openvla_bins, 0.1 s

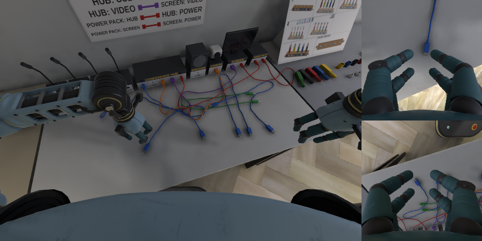R 369 39 416, 0 49 87, -100 0 0, 27, tips 18 -21 131, 19 21 131, -19 21 131, -19 -21 131. L -151 49 502, 0 50 87, 95 27 -16, 27, tips 18 22 131, 19 -21 131, -19 -21 131, -19 21 131. Base. Head 0 60. Camera 570, 0 -50 -87

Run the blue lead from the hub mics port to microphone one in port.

128 128 128 128 128 128 61 128 128 128 128 128 128 128 128 128 128 128 128 128 128 128 128 128 128 61 128 128 128 128 128 128 128 128 128 128 128 128 126 131 122 128 128
